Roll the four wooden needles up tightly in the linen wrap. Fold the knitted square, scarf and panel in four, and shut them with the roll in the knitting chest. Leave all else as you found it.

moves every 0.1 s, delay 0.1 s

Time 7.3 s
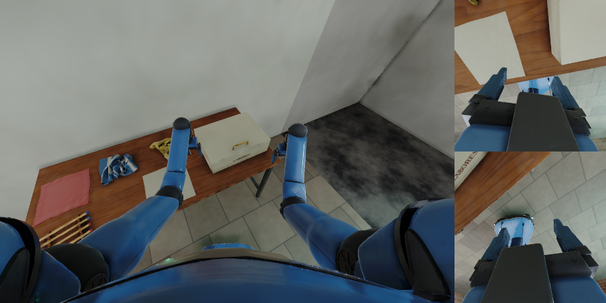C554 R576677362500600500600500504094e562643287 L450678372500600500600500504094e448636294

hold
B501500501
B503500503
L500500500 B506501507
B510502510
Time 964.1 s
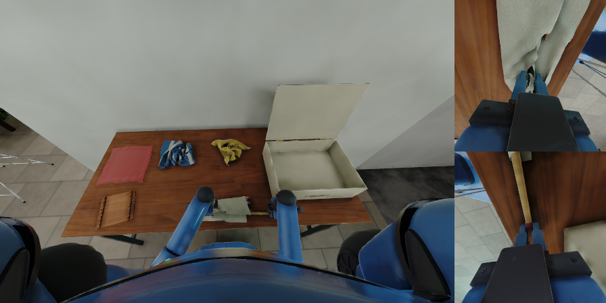C554 R561712301500600500501500600013e551652222 L478711305500600501505501400019e443654233

R505500501500501500500
R505500501
R504500501500501500500
R503500500
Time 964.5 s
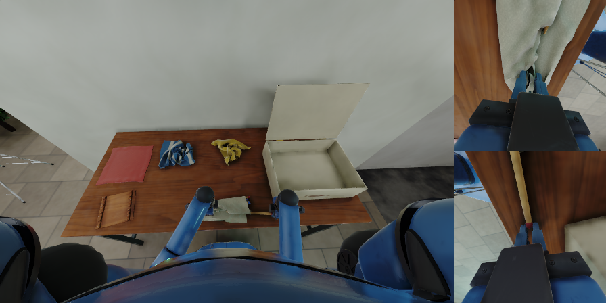C554 R563712302500600500503500600013e551652223 L478711305500600501505501400019e443654233

R503500500
hold
hold
hold
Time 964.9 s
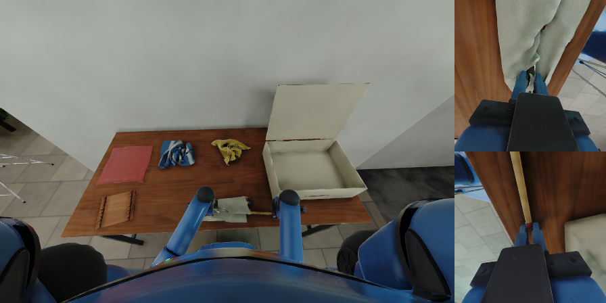C554 R564712301500600500503500600013e551652223 L478711305500600501505501400019e443654233

hold
R502500501
R504500500
R505500500
R505500500
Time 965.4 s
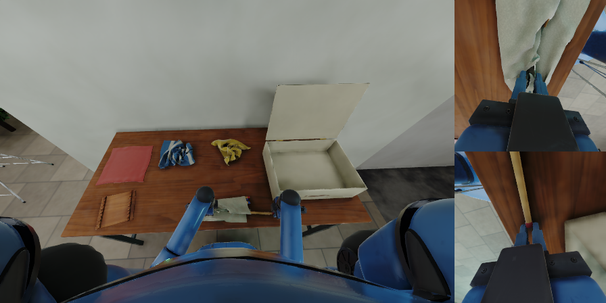C554 R566712301500600500503500600013e550652223 L478711305500600501505501400019e443654233

R505500500
R506500500
R506500500
R506500501
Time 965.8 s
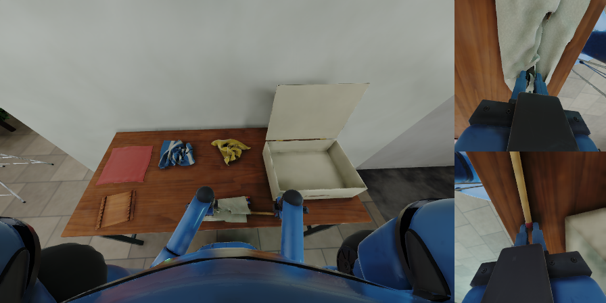C554 R568712301500600500503500600013e549652224 L478711305500600501505501400019e443654233

R505500501
R505500500
R506500500
R506500500
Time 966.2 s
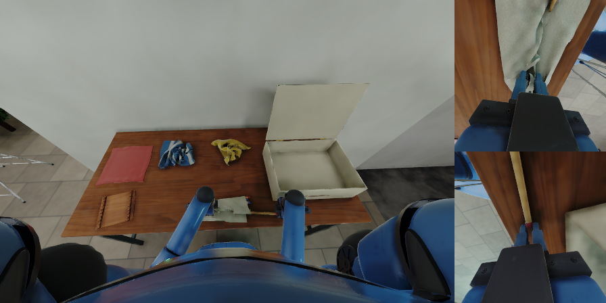C554 R570712301500600500503500600013e549652225 L478711305500600501505501400019e443654233

R505500500
R505500500
R506500500
R506500500
